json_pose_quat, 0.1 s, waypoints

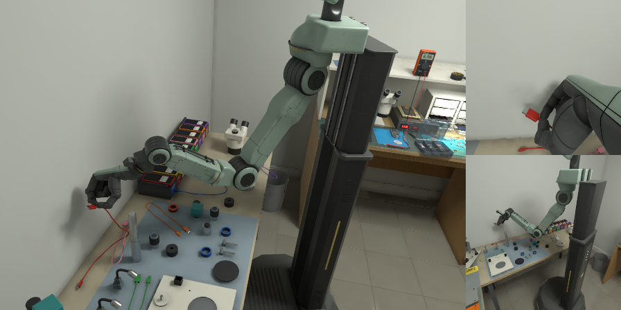R 750 253 1021, 34 50 -80, 83 -56 -1, 0, tips 22 45 129, 25 62 131, 8 54 76, -13 52 67. Base. Camera 456 1127 1745, -11 -85 -52, -99 9 6
{"arm": {"position": [0.750, 0.253, 1.021], "rotation": [0.151, -0.839, -0.441, -0.280], "gripper": 0.000, "thumb": [0.022, 0.045, 0.129], "index": [0.025, 0.062, 0.131], "middle": [0.008, 0.054, 0.076], "ring": [-0.013, 0.052, 0.067]}, "base": [0.000, 0.000, 0.000]}

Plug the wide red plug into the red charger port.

{"arm": {"position": [0.738, 0.220, 1.075], "rotation": [0.172, -0.822, -0.441, -0.317], "thumb": [0.023, 0.052, 0.126], "index": [0.027, 0.056, 0.127], "ring": [-0.013, 0.051, 0.068]}, "base": [0.001, 0.000, 0.000]}
